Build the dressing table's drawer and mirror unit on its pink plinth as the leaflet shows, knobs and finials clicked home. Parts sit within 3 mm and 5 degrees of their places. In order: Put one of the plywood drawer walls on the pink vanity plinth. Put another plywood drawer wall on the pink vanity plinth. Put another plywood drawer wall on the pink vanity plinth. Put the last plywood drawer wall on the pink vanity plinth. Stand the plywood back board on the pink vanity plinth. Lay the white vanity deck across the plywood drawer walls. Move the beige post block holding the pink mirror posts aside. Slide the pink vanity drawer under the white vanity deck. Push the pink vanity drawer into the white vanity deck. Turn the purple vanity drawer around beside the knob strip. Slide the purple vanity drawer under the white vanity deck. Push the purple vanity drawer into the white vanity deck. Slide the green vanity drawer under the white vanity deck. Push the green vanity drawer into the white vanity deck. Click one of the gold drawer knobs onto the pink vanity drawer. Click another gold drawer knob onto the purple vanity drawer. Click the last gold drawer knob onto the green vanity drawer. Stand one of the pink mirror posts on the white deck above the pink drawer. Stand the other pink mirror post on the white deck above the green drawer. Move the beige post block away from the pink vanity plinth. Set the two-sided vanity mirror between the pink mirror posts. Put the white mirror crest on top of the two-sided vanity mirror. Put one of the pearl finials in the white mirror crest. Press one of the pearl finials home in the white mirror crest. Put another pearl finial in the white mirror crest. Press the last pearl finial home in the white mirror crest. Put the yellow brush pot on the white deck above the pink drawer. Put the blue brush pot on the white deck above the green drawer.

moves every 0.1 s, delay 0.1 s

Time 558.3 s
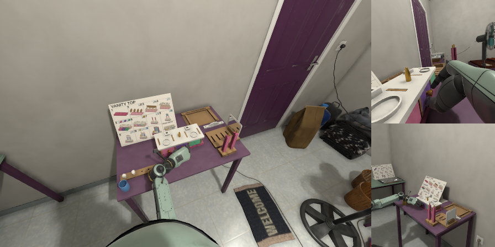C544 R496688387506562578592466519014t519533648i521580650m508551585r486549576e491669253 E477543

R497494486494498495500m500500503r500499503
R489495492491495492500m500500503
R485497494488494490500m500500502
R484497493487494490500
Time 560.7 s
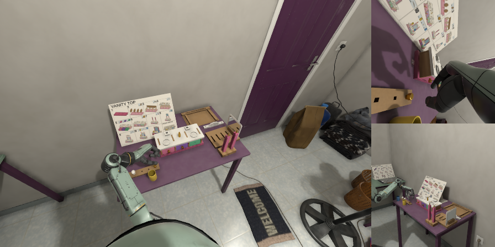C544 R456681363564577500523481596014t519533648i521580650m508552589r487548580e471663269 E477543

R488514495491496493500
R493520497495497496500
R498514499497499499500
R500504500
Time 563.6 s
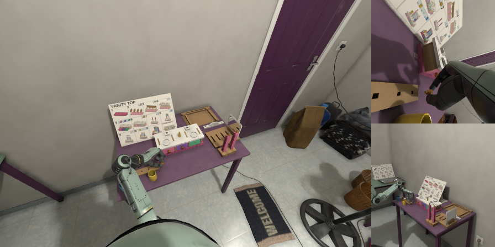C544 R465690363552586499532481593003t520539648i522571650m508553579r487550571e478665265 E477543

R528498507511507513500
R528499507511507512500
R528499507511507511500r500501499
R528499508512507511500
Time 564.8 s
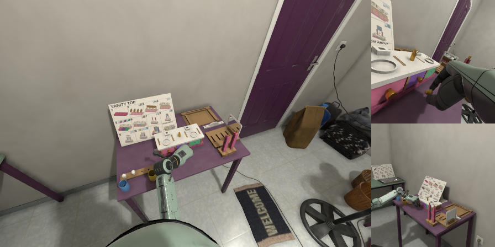C544 R500689377508591542572466560004t520539648i522571650m508554576r486551567e493670250 E477543

R523501513515508508500
R522501514515508508500
R522501515515508507500
R521501515515507506500
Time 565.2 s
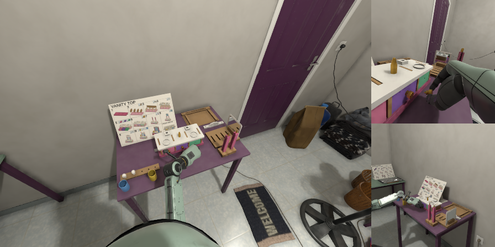C544 R510689383502580560583465543004t520539648i522571650m508554576r486551567e495670248 E477543

R519501515514507506500
R515501512511506505500
R510501508508504503500
R505500504
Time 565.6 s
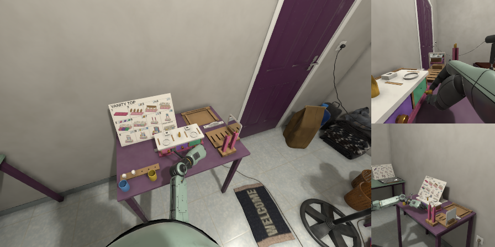C544 R518689390502566575590466528004t520539648i522571650m508554576r486551567e495670251 E477543

R501500502502501500500
hold
hold
R499499501500503500500
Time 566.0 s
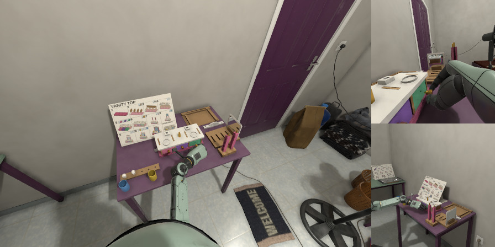C544 R519689392503563577591466524004t520539648i522571650m508554576r486551567e495670251 E477543

R498499503501505500500
R497500505501504500500
R497501507
R497500507
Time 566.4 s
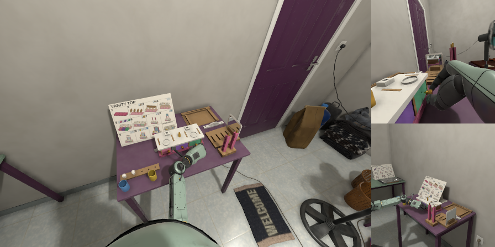C544 R519689393507562578592466519004t520539648i522571650m508554576r486551567e495669254 E477543

R498499505
R499500504
R498500504
R498500505
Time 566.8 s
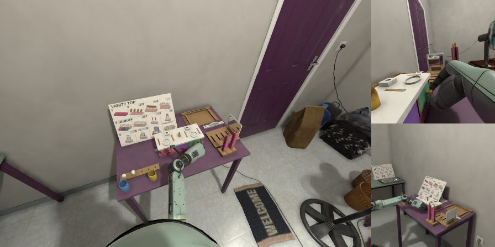C544 R518689395507562578592466519004t520539648i522571650m508554576r486551567e494669257 E477543

R499499505
R499499503
Rt503509498i501491497
hold
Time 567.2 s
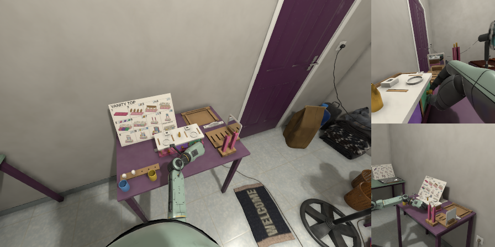C544 R517688397507562578592466519004t519539648i522571650m508554576r486551567e494669258 E477543

hold
R500501498
R501501495
R502500496
R501499498
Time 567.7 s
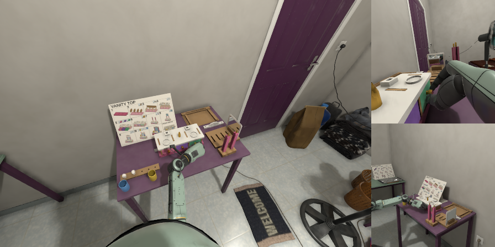C544 R518689395507562578592466519004t520539648i522571650m508554576r486551567e494669257 E477543

hold
hold
R499500502
R499500503t501507498i501493498
Rt500502499i500498499
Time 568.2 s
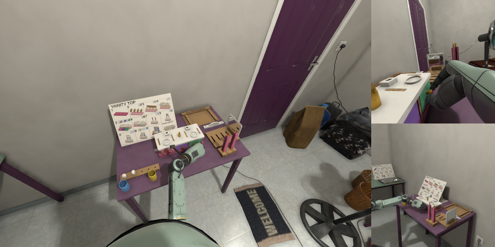C544 R518689396507562578592466519004t520539648i522571650m508554576r486551567e494669257 E477543

Rt500499500i500501500
hold
Ri500501500
Rt501499500i500501500
Rt501497500i500503500
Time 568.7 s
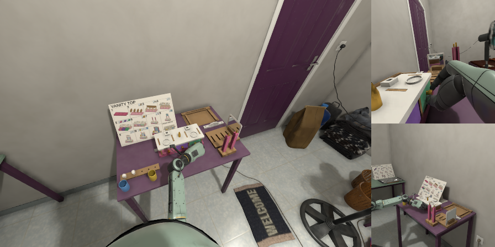C544 R518689396507562578592466519007t520537648i521572650m508554576r486551567e494669257 E477543

Rt500493500i499507500m500499503r500499504
Rt500495500m500497505r500499506
Rt499497500m500499508r500499507
R500499499r500499507
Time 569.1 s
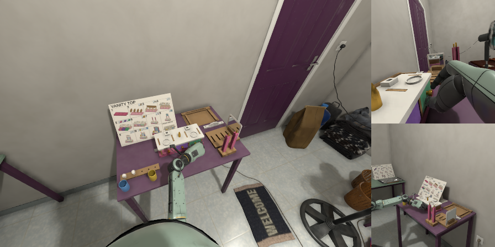C544 R518689396507562578592466519014t520532648i521579650m508552579r487550571e494669257 E477543

R503496492t499498500i499502500m500500504r500499506
R506492486499499500500t500499500m500500503r500499504
R510490488496494498500m500500503r500499502
R512488493494490495500m500500503
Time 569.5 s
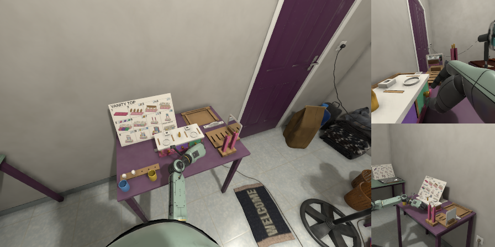C544 R519687393506563577592466520017t519530648i520581650m508552585r487549579e495669254 E477543

R514488495493489494500m500500503
R514487495492488494500m500501502
R514486494492488494500
R514486494492488494500
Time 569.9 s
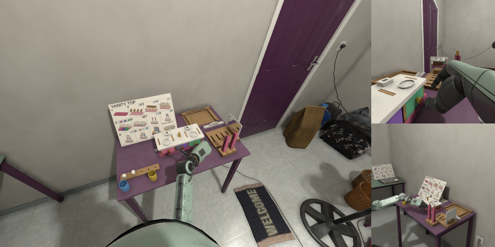C544 R524682390499571571584462539017t520530648i520582650m508552589r487548579e496670250 E477543

R514486495492488494500
R514486495492488493500
R514486495491487493500
R514485495491487493500
